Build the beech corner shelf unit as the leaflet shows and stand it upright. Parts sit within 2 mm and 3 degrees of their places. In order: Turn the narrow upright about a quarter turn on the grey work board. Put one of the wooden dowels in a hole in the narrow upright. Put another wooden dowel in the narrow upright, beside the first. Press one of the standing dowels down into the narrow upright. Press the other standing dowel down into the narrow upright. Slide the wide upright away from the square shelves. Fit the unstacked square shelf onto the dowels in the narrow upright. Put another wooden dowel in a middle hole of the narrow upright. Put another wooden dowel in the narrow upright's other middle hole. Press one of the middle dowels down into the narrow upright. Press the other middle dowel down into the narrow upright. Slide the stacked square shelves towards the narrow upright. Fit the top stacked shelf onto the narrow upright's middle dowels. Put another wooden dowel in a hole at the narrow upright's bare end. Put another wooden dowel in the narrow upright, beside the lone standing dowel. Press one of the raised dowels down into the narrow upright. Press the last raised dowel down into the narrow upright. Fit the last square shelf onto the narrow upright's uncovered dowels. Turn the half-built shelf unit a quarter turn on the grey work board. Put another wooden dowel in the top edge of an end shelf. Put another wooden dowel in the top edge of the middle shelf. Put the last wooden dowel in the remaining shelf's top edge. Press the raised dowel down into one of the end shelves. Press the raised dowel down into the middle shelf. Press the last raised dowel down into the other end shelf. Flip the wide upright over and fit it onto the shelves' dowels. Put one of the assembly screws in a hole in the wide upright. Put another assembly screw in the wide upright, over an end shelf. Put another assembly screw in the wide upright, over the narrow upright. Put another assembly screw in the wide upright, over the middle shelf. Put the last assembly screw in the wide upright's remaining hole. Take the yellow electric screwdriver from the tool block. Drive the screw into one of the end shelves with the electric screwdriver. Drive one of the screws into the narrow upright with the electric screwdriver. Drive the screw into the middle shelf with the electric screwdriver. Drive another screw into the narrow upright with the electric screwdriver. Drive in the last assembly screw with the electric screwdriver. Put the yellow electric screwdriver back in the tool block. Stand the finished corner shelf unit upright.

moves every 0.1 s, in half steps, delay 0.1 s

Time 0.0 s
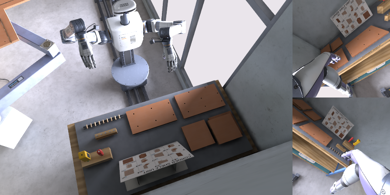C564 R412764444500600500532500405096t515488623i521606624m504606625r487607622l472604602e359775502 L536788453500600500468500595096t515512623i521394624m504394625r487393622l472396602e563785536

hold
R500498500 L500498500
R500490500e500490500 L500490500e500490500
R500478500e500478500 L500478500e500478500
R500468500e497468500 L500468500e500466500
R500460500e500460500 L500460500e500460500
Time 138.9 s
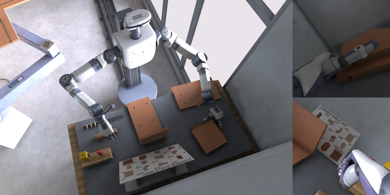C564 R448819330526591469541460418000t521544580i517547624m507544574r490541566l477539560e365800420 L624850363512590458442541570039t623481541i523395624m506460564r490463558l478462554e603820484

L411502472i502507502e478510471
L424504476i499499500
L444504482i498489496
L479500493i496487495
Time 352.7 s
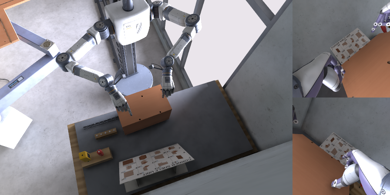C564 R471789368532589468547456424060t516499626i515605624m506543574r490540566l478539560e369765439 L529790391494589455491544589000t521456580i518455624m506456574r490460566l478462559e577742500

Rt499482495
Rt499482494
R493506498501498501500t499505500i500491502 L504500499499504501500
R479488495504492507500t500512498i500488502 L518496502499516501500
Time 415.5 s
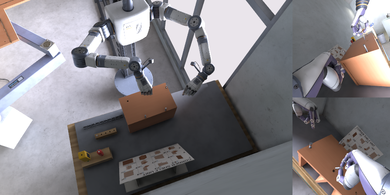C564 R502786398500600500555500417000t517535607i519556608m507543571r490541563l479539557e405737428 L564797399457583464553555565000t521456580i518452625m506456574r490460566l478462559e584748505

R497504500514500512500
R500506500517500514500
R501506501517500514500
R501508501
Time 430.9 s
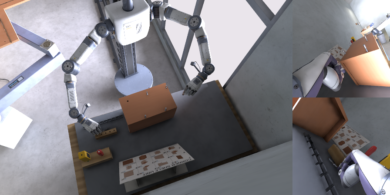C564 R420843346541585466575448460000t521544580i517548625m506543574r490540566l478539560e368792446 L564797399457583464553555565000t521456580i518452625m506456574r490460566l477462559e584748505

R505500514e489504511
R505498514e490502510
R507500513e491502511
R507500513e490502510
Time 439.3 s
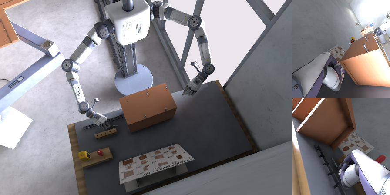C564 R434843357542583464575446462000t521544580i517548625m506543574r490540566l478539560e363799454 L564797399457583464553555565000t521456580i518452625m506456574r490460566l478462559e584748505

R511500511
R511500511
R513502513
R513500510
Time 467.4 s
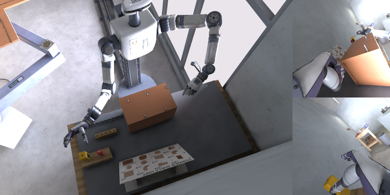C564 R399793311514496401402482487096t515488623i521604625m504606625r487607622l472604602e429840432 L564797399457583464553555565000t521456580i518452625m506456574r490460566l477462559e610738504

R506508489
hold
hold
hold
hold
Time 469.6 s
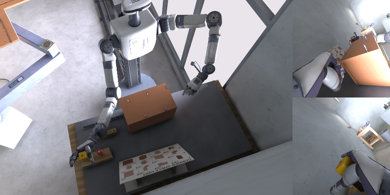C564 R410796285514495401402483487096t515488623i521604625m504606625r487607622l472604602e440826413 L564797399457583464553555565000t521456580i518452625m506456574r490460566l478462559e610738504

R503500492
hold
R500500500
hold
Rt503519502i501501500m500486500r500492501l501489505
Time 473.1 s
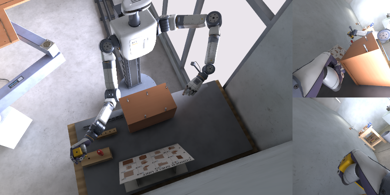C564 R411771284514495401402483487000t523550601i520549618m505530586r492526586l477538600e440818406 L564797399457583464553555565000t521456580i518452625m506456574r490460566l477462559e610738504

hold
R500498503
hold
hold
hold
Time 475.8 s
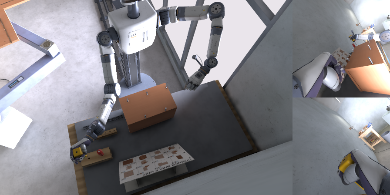C564 R411771284514495401402483487000t523550601i520549618m505530586r492526586l477538600e441805411 L563781402457583464553555565000t521456580i518452625m506456574r490460566l478462559e610723507

R509498475 B486502500
R507500473 B485502500
R509498472 B485502500
R510498470 B485503500
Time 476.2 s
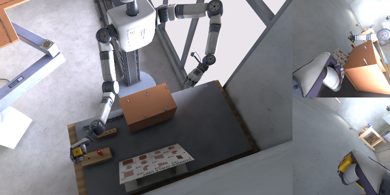C564 R410771284514495401402483487000t523550601i520549618m505530586r492526586l477538600e438800413 L561781408457583464553555565000t521456580i518452625m506456574r490460566l478462559e607723512

R510498470 B485503500
R512500472 B485502500
R507498476 B487502501
R505498479 B489502500
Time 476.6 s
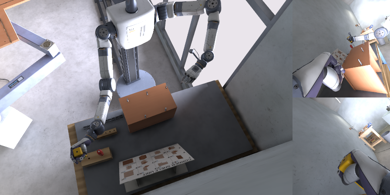C564 R411771284514495401402483487000t523550601i520549618m505530586r492526586l477538600e433794414 L559781414457583464553555565000t521456580i518452625m506456574r490460566l478462559e606723518

R507498482 B491501500
R506498486 B493501500
R503500492
R501500496 B498500500
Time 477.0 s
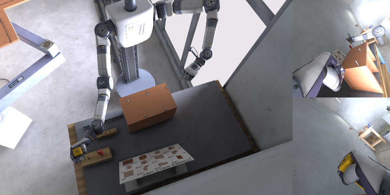C564 R411771284514495401402483487000t523550601i520549618m505530586r492526586l477538600e431791415 L558781417457583464553555565000t521456580i518452625m506456574r490460566l478462559e605723521

hold
hold
hold
hold
R506472503503488500500 L476504501494492503500e511526511
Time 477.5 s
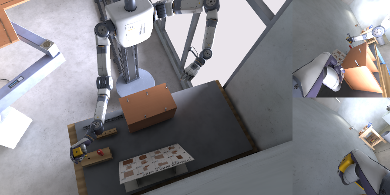C564 R411771284514495401402483487000t523550601i520549618m505530586r492526586l477538600e431790415 L558781417457583464553555565000t521456580i518452625m506456574r490460566l478462559e604723521

R508450503503476500500 L451506498490484507500e521554519
R507438507500472500500 L445506501487482507500e521564519
R504442507499476501500 L453504501489484505500e518566516
R506450503499478501500 L458504499491486506500e513566507
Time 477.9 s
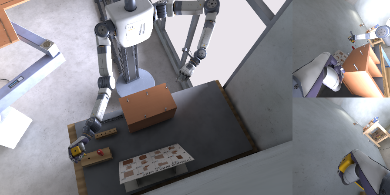C564 R412762285529495404405484472000t523550601i520549618m505530586r492526586l477538600e432791416 L549782416458579455544561566000t521456580i518452625m506456574r490460566l477462559e608734525

R506454500501478501500 L456506498491486506500
R508458500503478500500 L453506498490486504500
R508456503503476500500 L455506499490486504500
R513446507501472501500 L449506499489482505500e492618494
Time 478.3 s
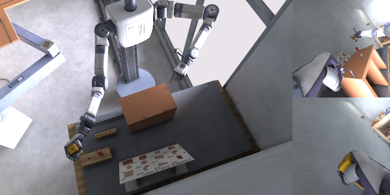C564 R414752285543495410411483459000t523550601i520549618m505530586r492526586l477538600e417789415 L540783415461575446535566566000t521456580i518452625m506456574r490460566l477462559e610752525

R514438509501470501500 L442508498486480508500e482622487
R514436509501468501500 L436508498484478510500
R519444523503472500500 L438512496486480508500
R540468559503482500500e437504527 L443532496489482508500
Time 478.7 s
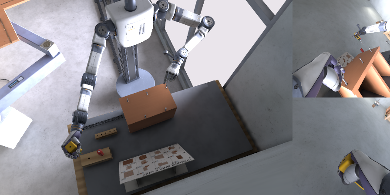C564 R418740287561494421421483441000t523550601i520549618m505530586r492526586l477538600e399780415 L528785414466567434523574564000t521456580i518452625m506456574r490460566l478462559e604776521

R566484592501490501500e463548539 L455546499490484507500
R577494609e485568542 L476550501
R577494612e499564540 L494542503
R576496610e507558535 L501534501
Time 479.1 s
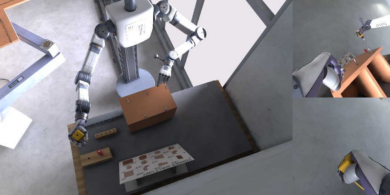C564 R431737306565495425425483436000t523550601i520549618m505530586r492526586l477538600e395792423 L521793413470562428515578561000t521456580i518452625m506456574r490460566l478462559e597792521

R575498606e514552531 L499524501
R573500604e521548527 L499514501500500500500
R573500604e525544523 Li500502499
R575500603e529538519 L500510497
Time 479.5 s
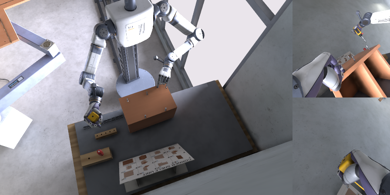C564 R446736329565495425425483436000t523550601i520549618m505530586r492526586l477538600e399803429 L521796413470562427514578560000t521456580i517449626m506456574r490460566l478462559e596794523

R575500603e535534516 Li500504499
R575500603e544532513 Li500504499
R576500604e549530511
R576500604e558526508 Li500504499
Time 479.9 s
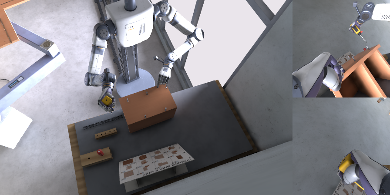C564 R462737352566495425425483436000t523550601i520549618m505530586r492526586l477538600e407810433 L521796413470561427515579560000t521456580i517450625m506456574r490460566l478462559e596794523

R573500599e562524507 Li501505498
R566506592e562522509 Li501506498
R553508572e551520509
R528506537 Li500504499
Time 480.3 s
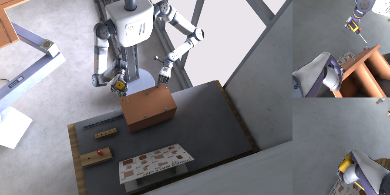C564 R476737373566495425425483436000t523550601i520549618m505530586r492526586l477538600e419814435 L521796413470561427514579560000t521456580i517451625m506456574r490460566l478462559e595794523

R508502509 Li501505498
Li501506498
Li501508497
L500510497i501507498
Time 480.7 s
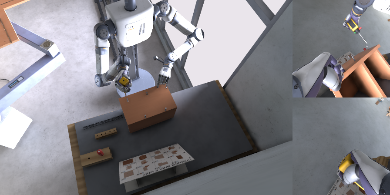C564 R478738376565495425425483436000t523550601i520549618m505530586r492526586l477538600e420815436 L521796413470561427514579560000t521456580i517450625m506456574r490460566l478462559e596794523

Li501508497
R503502494501500501500
R502502493
Li501508497
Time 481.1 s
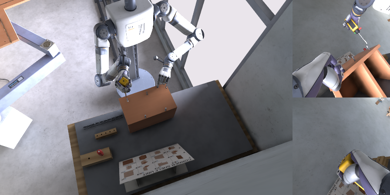C564 R478738375566495425425483436000t523550601i520549618m505530586r492526586l477538600e420815436 L521796413470561427514579560000t521456580i517450625m506456574r490460566l478462559e595795523

hold
Li501509497
hold
R501500499500500500500
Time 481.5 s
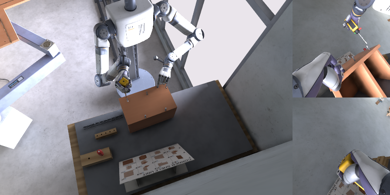C564 R478738375566495425425483436000t523550601i520549618m505530586r492526586l477538600e420815436 L521796413470561427514579560000t521456580i517450625m506456574r490460566l477462559e595795523

R501500499497500497500 Li502510496
R501502501496500496500
R500504500
R501506499499500499500 Li502510496
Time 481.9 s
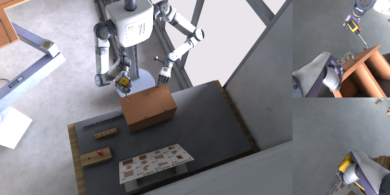C564 R478738375565491425425483436000t523550601i520549618m505530586r492526586l477538600e420816437 L521796413470561427514579560000t521456580i517451625m506456574r490460566l478462559e596794523

R500506497 Li501511496
R501508499 Li501510496
R499508499 Li501511496
R501510499
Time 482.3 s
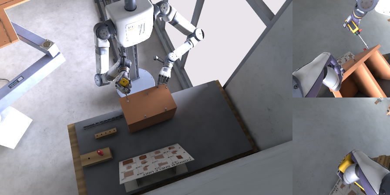C564 R478740375565491425425483437000t524550601i520549618m505530586r492526586l477538600e419817439 L520796413470561427514579560000t521456580i517451625m506456574r490460566l477462559e595794523

R501508499
R501508499 Li502511496
hold
hold
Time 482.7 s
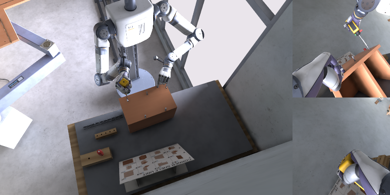C564 R478741375565491425425483437000t524550601i520549618m505530586r492526586l477538600e419817439 L521796413470561427514579560000t521456580i517452625m506456574r490460566l477462559e595794522

hold
hold
hold
hold
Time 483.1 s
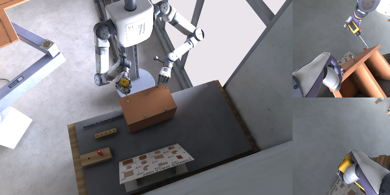C564 R478741375566491425425483436000t524550601i520549618m505530586r492526586l477538600e419818439 L521796413470561427514579560000t521456580i517452625m506456574r490460566l478462559e595794522

hold
hold
R500508497
R500510497
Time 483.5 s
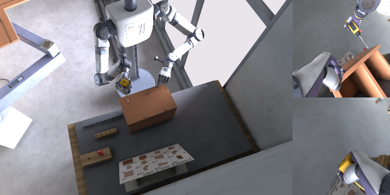C564 R478741375566490425425483436000t524550601i520549618m505530586r492526586l477538600e418818440 L521796413470561427514579560000t521456580i517452625m506456574r490460566l478462559e595794522

R500514497
R500518497 Li502509496
R500520497e490506510
R501522496e490506510 Li502510496
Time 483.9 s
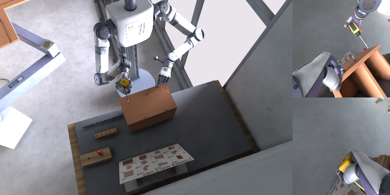C564 R478741376566490426425482436000t524550601i520549618m506530586r492526586l477538600e417818440 L521796413470561427514579560000t521456580i518450625m506456574r490460566l477462559e595795522

R500522494e494508511 Li501510496
R499522493e498510513 Li500510496
R499522493e500510511 Li501512495
Re500510511
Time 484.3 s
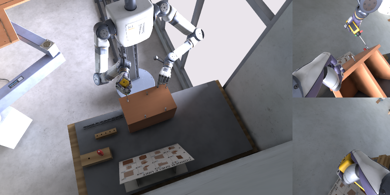C564 R478742376566490426425482436000t524550601i520549618m506530586r492526586l477538600e417818440 L521796413470561427514579560000t521456580i517450625m506456574r490460566l477462559e595795523

R500520494 Li502513495
R500520494
Li502513495
Li502513495
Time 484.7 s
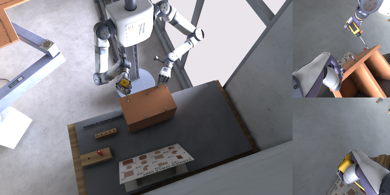C564 R478743376566491426426482436000t524550601i520549618m506530586r492526586l477538600e416818441 L521796413470561427514579560000t521456580i517451625m506456574r490460566l477462559e595795522

R500518494
R499518496
R499518496
hold
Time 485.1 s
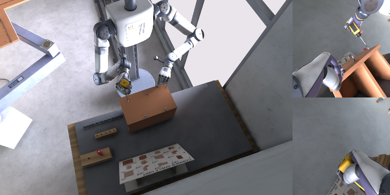C564 R478743376567491426426482435000t524550601i520549618m506530586r492526586l477538600e416818441 L521796413470561427514579560000t521456580i517452625m506456574r490460566l477462559e595795522

hold
R499516496
R499516496 Li502513495
R499516496
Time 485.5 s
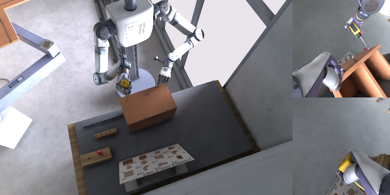C564 R478744376567491426426482435000t524550601i520549618m506530586r492526586l477538600e416819442 L521796413470561427514579560000t521456580i517452625m506456574r490460566l477462559e595794522

hold
hold
R499514496
R499514496
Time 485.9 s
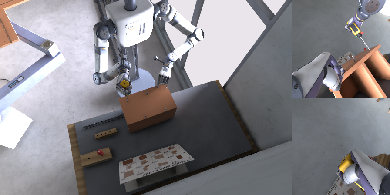C564 R478744376567491426426482435000t524550601i520549618m506530586r492526586l477538600e415819442 L521796413470561427514579560000t521456580i517452625m506456574r490460566l477462559e595794522

R499514496
R499514496
hold
R499514496
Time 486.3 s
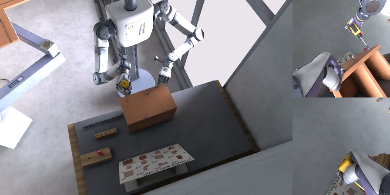C564 R478745375567491427426483435000t524550601i520549618m506530586r492526586l477538600e415819443 L521796413470561427514579560000t521456580i517452625m506456574r490460566l478462559e595794522

hold
Li503513494
R499512496
hold
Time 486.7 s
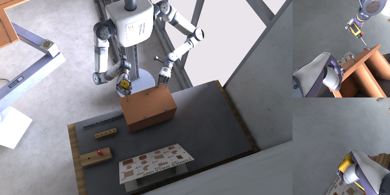C564 R478746375567491427426483435000t524550601i520549618m506530586r492526586l477538600e415819443 L521796413470561427514579560000t521456580i517452625m506456574r490460566l478462559e595794522

R499512496 Li503514493
Li503515493
Li503514494
R497510497 Li503515493
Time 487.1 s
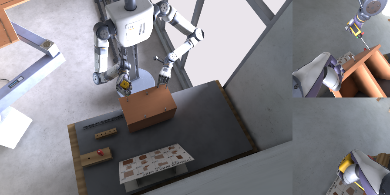C564 R478746375568491427427483434000t524550601i520549618m506530586r492526586l477538600e415819443 L521796413470561427514579560000t521456580i517452624m506456574r490460566l477462559e595794522

R497510497 Li503514494
R497510497 Li503515493
R499510496
R499510496
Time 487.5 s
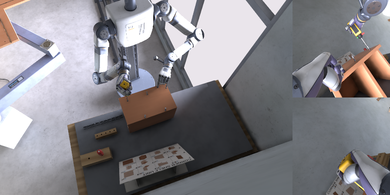C564 R478747375568491427427483434000t524550601i520549618m506530586r492526586l477538600e414820444 L521796413470561427514579560000t521456580i517452624m506456574r490460566l478462559e595794522

hold
R497510497 Li503515493
hold
hold
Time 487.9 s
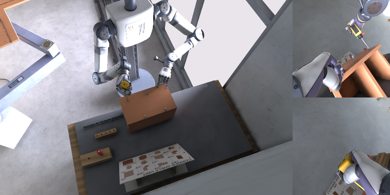C564 R478747375568491427427483434000t524550601i520549618m506530586r492526586l477538600e414820444 L521796413470561427514579560000t521456580i517452624m506456574r490460566l478462559e595794522

R499510496 Li503516493
hold
hold
R499508496 Li503514494
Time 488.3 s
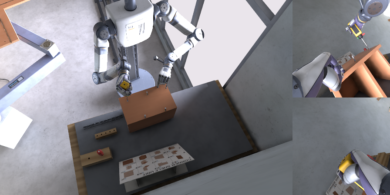C564 R478748375568491427427483434000t524550601i520549618m506530586r492526586l477538600e414820444 L521796413470561427514579560000t521456580i517452624m506456574r490460566l478462559e595794522

hold
R497508497
R497508497
hold
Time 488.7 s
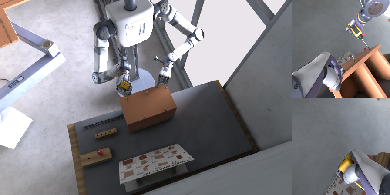C564 R478748375568491427427483434000t524550601i520549618m506530586r492526586l477538600e413820445 L521796413470561427514579560000t521456580i517452624m506456574r490460566l477462559e595794522

R499508496
hold
R499508496
hold
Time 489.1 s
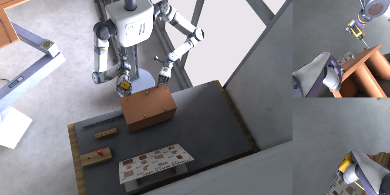C564 R479748375568491428427483433000t524550601i520549618m506530585r492526586l477538600e413820445 L521796413470561427514579560000t521456580i517452624m506456574r490460566l477462559e595794522

hold
R497508494
hold
R497510494 Li503513494
hold
R499512496
Li503514494
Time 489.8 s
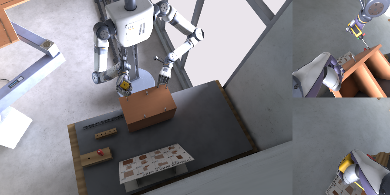C564 R479749376568492428427483433000t524550601i520549618m506530585r492526586l477538600e413820445 L521796413470561427514579560000t521456580i517452625m506456574r490460566l477462559e595794522

hold
R499514493
hold
Re506508509
R499516493
hold
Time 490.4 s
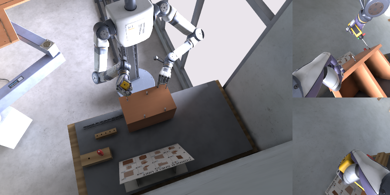C564 R479749376568492427427483434000t524550601i520549618m506530586r492526586l477538600e413820445 L521796413470561427514579560000t521456580i517451625m506456574r490460566l478462559e595794522

Li503515494
R497518491
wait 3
R497520491
hold
hold
